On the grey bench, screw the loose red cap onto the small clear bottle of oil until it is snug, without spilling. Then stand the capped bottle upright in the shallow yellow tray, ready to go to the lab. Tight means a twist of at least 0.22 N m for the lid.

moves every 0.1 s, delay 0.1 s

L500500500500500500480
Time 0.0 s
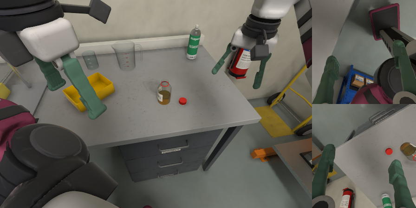C548 R557569336500600500417500556100e563532279 L465548296500600500583500444100e408510292

L503503507501500499500
L508507518502500496500
L515513532503493492500
L522518546504483487500
L526520551504477483500
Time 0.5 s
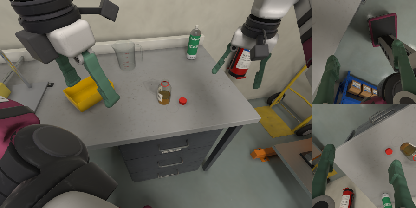C548 R557568336500600500417500556100e563532280 L472554310511599504588492454090e408517301

L528520551503474481500
L530520550502473481500e510553540
L532519548500473481500
L535519547497473482500
L537520545495473484500
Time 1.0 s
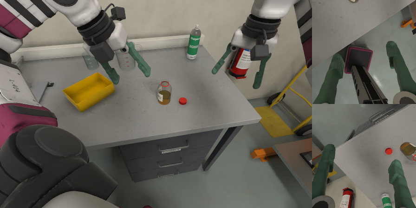C548 R557568336500600500417500556100e563532279 L488565337540590517591460501080e416546322

L540521544493474487500
L542521542491475489500
L543521538489475492500
L544521536487474496500
L544524533486474500500
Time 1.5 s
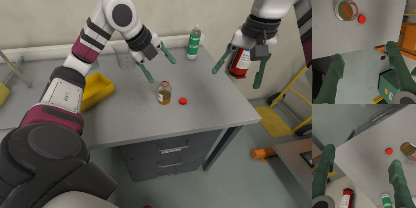C548 R557569336500600500417500556100e563532279 L511578360546587519570451551080e445571335

L542529530485474503500
L538536526484473506500
L533543521485473508500
L526550516486473511500
L518555512487472512500
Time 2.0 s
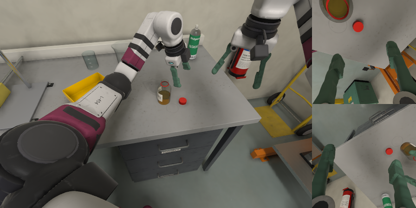C548 R557569336500600500417500556100e563532279 L530600373526596509538481591080e475576334

L511554507489473512500
L506551504492477512500
L503541501495484509500
L501527500498493505500
L500515501500498502500
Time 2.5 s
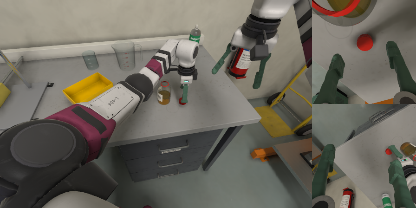C548 R557569336500600500417500556100e563532279 L533625375506600499506500600080e488573331

hold
L500501500
L500500500
hold
L500503501500500500460
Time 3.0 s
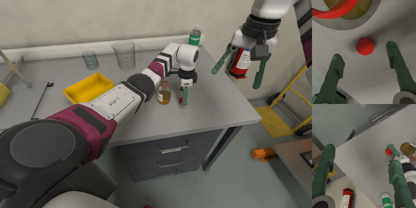C548 R557569336500600500417500556100e563532279 L533627375506600500506500600080e489574331

L501509501500500500460
L501514501500500500460
L501516501
L502513501
L501509500500500500460
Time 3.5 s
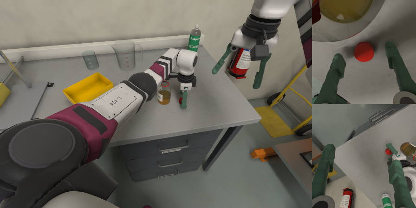C548 R557569336500600500417500556100e563532279 L533634376505600499506500600068e491572331

L501505500500500500460
L500502500501500500466
hold
L500500500500500500500
hold
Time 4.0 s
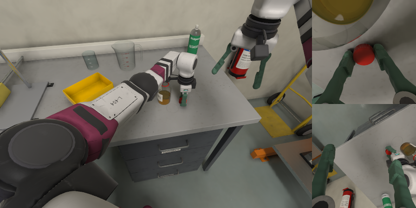C548 R557569336500600500417500556100e563532279 L534635376505600500506500600036e492572331

hold
hold
R500498499 L499498499
R500492499e500493500 L499492499e499493500
R500484500e500484500 L500484500e501481500
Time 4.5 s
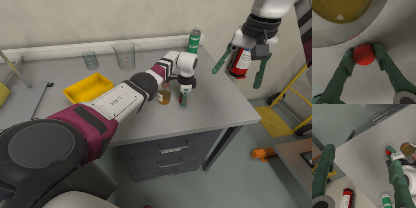C548 R557568336500600500417500556100e563532279 L533635376505600500506500600035e491572331

R500478500e499477500 L500477500e500477500
R499474499e497470499 L500473499e499480500
R500473499e496469498 L500474499e498481500
R500478500e499476499 L499479499e500480500
R500480501e500480500 L500480500e500478500
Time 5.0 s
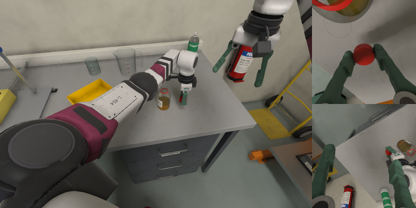C548 R558567336500600500418500557100e562529279 L534633376505600500506500600035e491572331

R500479501e500479500 L501478500e500478500
R500479500e501481500 L500479500e500478500
R500484499e503490502 L500485499e502477500
R500492499e503497502 L500492500e502485500
R500499500
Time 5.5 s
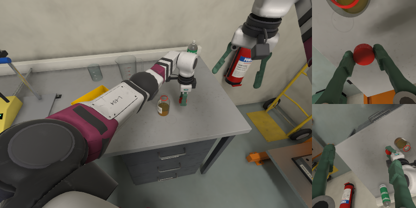C548 R558569336500600500417500556100e563533280 L534635376505600500506500600035e492572331

hold
hold
hold
L500494499
L499490499500497500500
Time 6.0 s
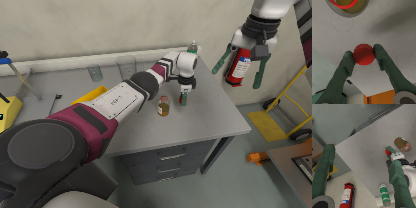C548 R557569336500600500417500556100e563532279 L534634376505600500506500600035e491572331

L498486499499482501500
L497482500498466501500
L495481501499459501500
L491483501499457502500
L487485500499456502500
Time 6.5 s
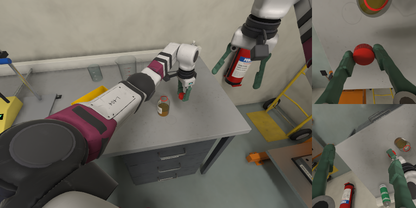C548 R557569336500600500417500556100e563532279 L531625376503600501448501585035e488573332

L485487500499457502500
L484489501499457501500
L483490502500456501500
L482491501500457502500
L482491501500457502500
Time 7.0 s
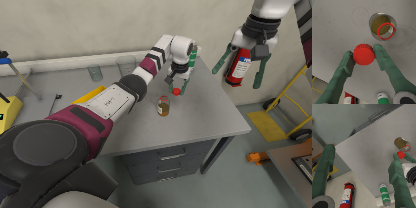C548 R557569336500600500417500556100e563532279 L522619377500600502402500518035e481576333

L483491501501457501500
L482492501501457501500
L482496501501457501500
L483500502501457501500
L488507501501461501500
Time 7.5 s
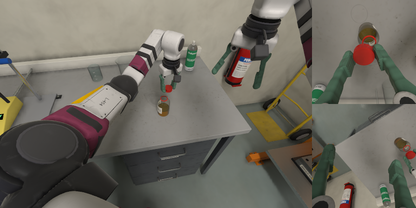C548 R557569336500600500417500556100e563532279 L512616378497600502421499439035e475577334

L493511500502468500500
L497510500501481500500
L499507500
L501503500
hold
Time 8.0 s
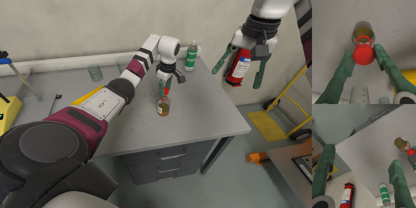C548 R557569336500600500417500556100e563532279 L510620378496600502443499418035e473580333

L500499500501500500500
hold
hold
L500505500
L499509500
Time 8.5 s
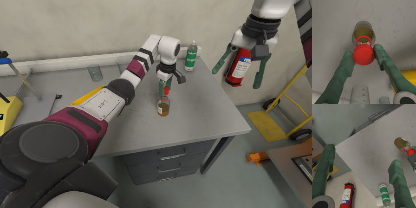C548 R557569336500600500417500556100e563532279 L510621378496600503443500418035e473580333

L499511500
L500510500
L500510500
L500510499
L500508499
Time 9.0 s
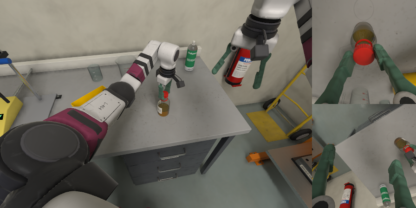C548 R557569336500600500417500556100e563532279 L510627378496600503443500418035e473583332

L500505500
L500504500
L500503500
hold
hold
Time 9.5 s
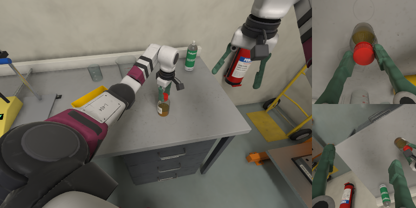C548 R557569336500600500417500556100e563532279 L510629378496600503443500418035e473583332

L500501500499503499500
L500502500497508497500
L501503499497520496500
L501503500498538497500
L500504500499549499500
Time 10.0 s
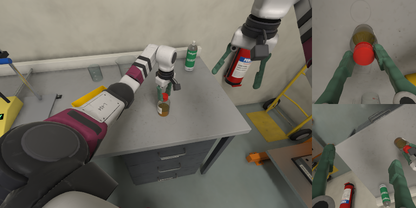C548 R557568336500600500417500556100e563532280 L510629378500600501419500441035e472583332

L500504500499551500500
L500504500499552500500
L499504500499552499500
L499504500499552499500
L499504500499552500500
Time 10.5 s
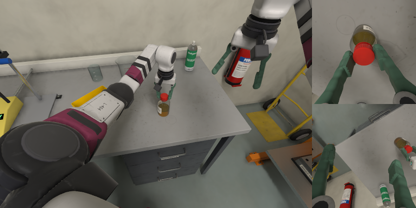C548 R557568336500600500417500556100e563532280 L510629378500600501406500535035e472583332

L500505500500552500500
L500504501500552500500
L500504501499553500500
L500505501499553500500
L499505501500552500500
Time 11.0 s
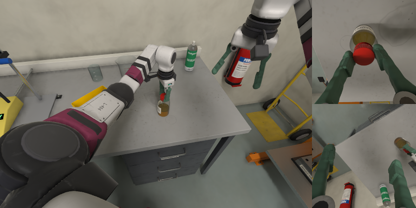C548 R557568336500600500417500556100e563532280 L510629378500600500479500598035e472583333

L499504501500552500500
L500504501500552500500
L500504501500552501500
L500505501500552501500
L499505501500552500500
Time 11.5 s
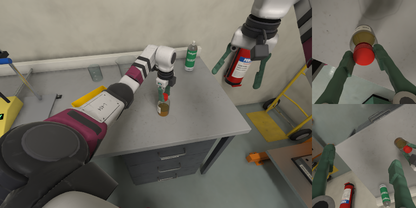C548 R557568336500600500417500556100e563532280 L510630378500600501571499571035e472583332

L499504500500552500500
L499504501500552501500
L500505501500552501500
L499505501500540500500
L499505500500519500500
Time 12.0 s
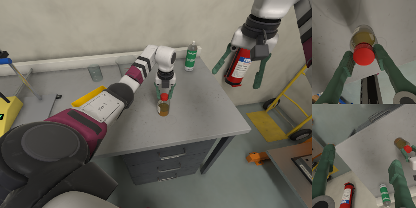C548 R557568336500600500417500556100e563532280 L510630378500600500599500487035e472583332

hold
hold
R499513508502504504500 L500499500
R497528515505508509500 L501493499499499500500
R495542519508514515500 L506485498499491500500
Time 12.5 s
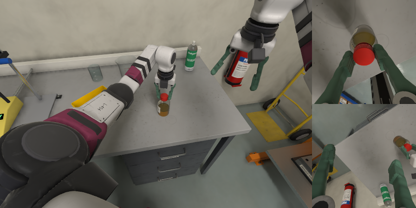C548 R557574339494600504421493561100e565537280 L510629378501600500599499483035e472583332

R494550521509519520500 L511479495499483500500
R492552519509522523500 L519481489499478499500
R491549515508524524500 L525487484499475498500
R491544511507525525500 L526493483498475499500
R492541509505526526500 L526497484498475499500
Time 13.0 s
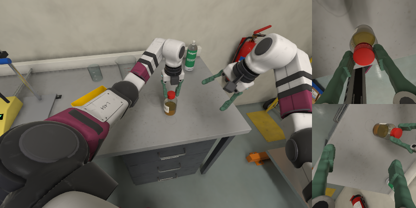C548 R552601348460587527464457583100e572568275 L521621372502600498597498525035e478581332

R494538506504528527500 L527499484498475499500
R496534502502529528500 L527500484497475499500
R500530497501529529500 L527500483497475498500
R502529495500529529500 L527499483498475498500
R501531499499530530500 L527499483498475499500
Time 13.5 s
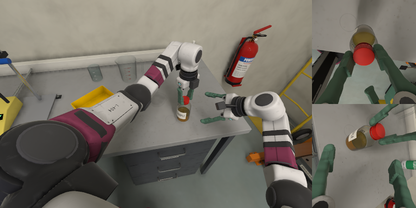C548 R551620349443559557537456582100e571597260 L536621363506600496574498567035e487582328

R499532507498530530500 L526499484497475500500
R497534515498528528500 L524499486497477500500
R495533519498525525500 L521500488498480499500
R496526515498518518500 L515500492499488499500
R498517509499512511500 L509500494
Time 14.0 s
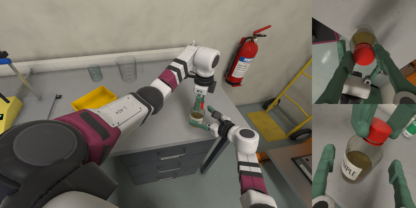C548 R550637356453536581584491553100e561605255 L548621356508599494543501590035e496580325

R499508504499506505500 L504499496
hold
hold
hold
R500500500500500500460
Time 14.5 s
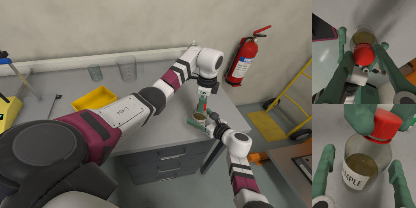C548 R549639357456535583587496548100e560605256 L550621355509599494543501590035e497580324

R500500500500500500460
R500499499500500499460 L500499500
hold
R500500499501500500460
R500500500501500500464
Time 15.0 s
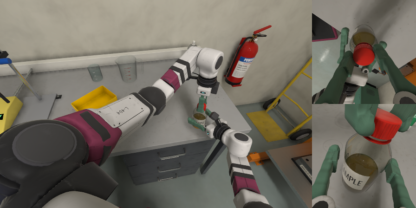C548 R550640357456535583588495548078e560605255 L550621355509599494543501590035e497580324

hold
hold
hold
hold
L500499499500502500500
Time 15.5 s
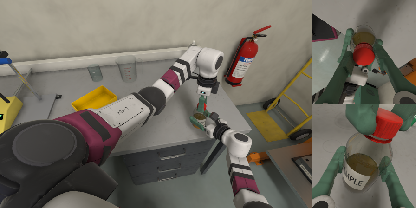C548 R549639357456535583588495548062e560605255 L550621355509599495543501590035e497580324

L500500499501515499500
L500500499502529499500
L500499500502535498500
L500499500503536498500
R499499499500500500500 L500499499503536498500
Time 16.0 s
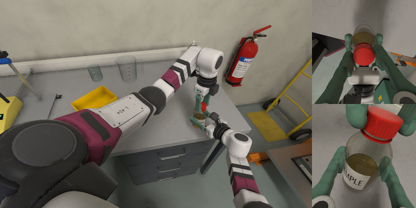C548 R550639357457535583588495547062e560605255 L550621355509599494581496558035e497580324

R499500499 L499499499503536498500
L499499499503537498500
L500499499503536498500
R500499500500499500500 L500499500499488501500
hold
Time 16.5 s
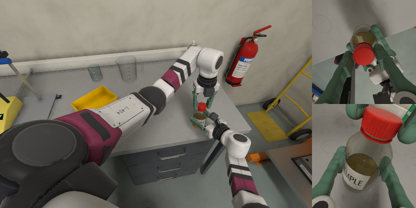C548 R550639357457534584588495547062e559605255 L550621355508599494597493525036e497580325

hold
hold
L499500500500500500500
R500500499500501500532
hold
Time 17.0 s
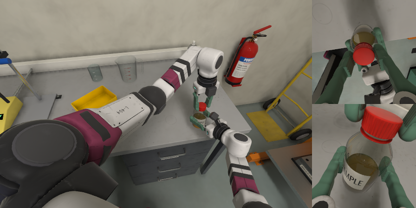C548 R550639357458535584588495547062e560605255 L550621355509599494595494531036e497580325

hold
hold
hold
hold
hold
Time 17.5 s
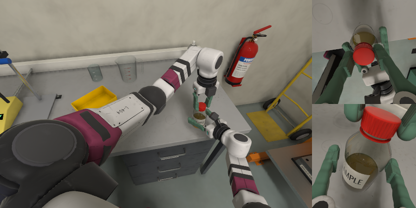C548 R550639357458535584588495546094e559605255 L550622355508599494595494532036e497580325

hold
R501498497 L498498501
R504495491 L492497506500499500500
R508493483 L483497514500498500500
R512490474 L473495521500497500500
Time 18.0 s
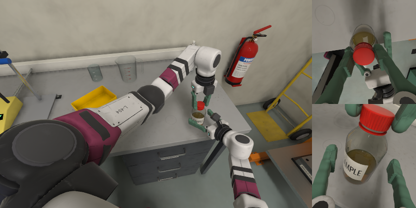C548 R552638353458535584589495546094e559609250 L546621359508599494594494533036e494579326

R513488471 L463494527500495500500
R512488472 L455493532501491501500
R510490477 L450493534501489502500
R507494485 L448492534500488502500
R504496492 L447492532500488502500
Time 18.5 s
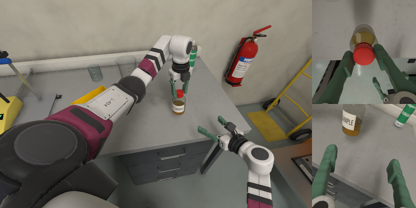C548 R558633340458535584589495546094e561616238 L521617376508600495587496549036e478575334

L446492529500489503500
R500499499 L444492525501489502500
L442492521501488502500
L440492515500488502500
L439491510500488502500
